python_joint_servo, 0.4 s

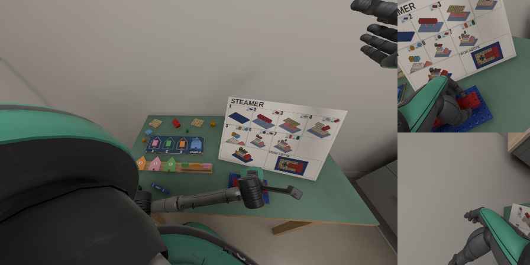R joints 71 44 -51 124 -162 61 -16, 553 -37 534, 58 80 15, 80 -53 -28, 96, tips 15 -12 123, 21 106 124, 4 106 125, -13 107 122, -28 104 102. L joints 7 13 -49 115 -19 -80 77, 387 -19 37, 10 -29 -95, -94 -35 1, 14, tips 15 -27 124, 15 -67 125, 7 -45 63, -10 -43 56, -22 -42 51. Torso joints 303. Base. Head 34 44. Camera 97 46 578, 55 40 -73, 56 -83 -4
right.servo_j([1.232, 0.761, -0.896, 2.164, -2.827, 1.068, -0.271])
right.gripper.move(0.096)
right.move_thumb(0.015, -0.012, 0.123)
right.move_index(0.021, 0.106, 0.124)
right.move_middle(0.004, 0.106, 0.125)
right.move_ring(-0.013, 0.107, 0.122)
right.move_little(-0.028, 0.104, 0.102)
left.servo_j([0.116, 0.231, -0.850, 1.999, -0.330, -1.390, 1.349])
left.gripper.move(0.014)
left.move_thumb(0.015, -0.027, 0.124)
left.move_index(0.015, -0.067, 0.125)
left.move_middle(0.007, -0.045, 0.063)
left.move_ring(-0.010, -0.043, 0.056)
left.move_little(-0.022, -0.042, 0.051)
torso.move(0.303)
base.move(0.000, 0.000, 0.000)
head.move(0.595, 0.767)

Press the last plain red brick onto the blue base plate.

right.servo_j([1.232, 0.760, -0.896, 2.162, -2.827, 1.068, -0.272])
left.servo_j([0.107, 0.238, -0.849, 1.991, -0.333, -1.371, 1.355])
left.gripper.move(0.000)
left.move_thumb(0.017, -0.050, 0.117)
left.move_index(0.018, -0.044, 0.118)
left.move_ring(-0.010, -0.042, 0.056)
left.move_little(-0.021, -0.041, 0.051)
